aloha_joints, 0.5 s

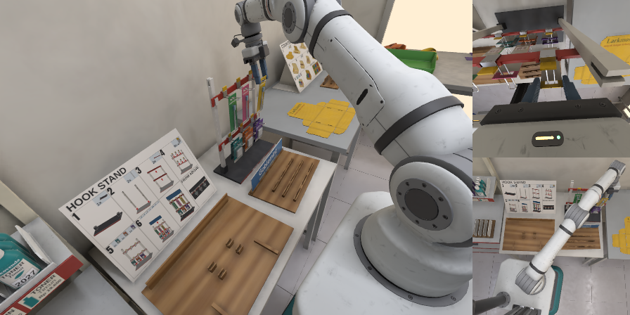R joints 29 62 39 -8 91 144, 655 -364 1083, -25 -3 -97, 14 -99 -1, 45. Torso joints 607. Base. Camera 125 319 1415, 56 -53 -64, -73 -68 -8
[0.503, 1.084, 0.673, -0.147, 1.592, 2.511, 0.41, 0.607, 0.000, 0.000, 0.000]

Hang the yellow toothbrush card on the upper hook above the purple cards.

[0.514, 1.022, 0.787, -0.067, 1.416, 2.501, 0.39, 0.607, 0.000, 0.000, 0.000]
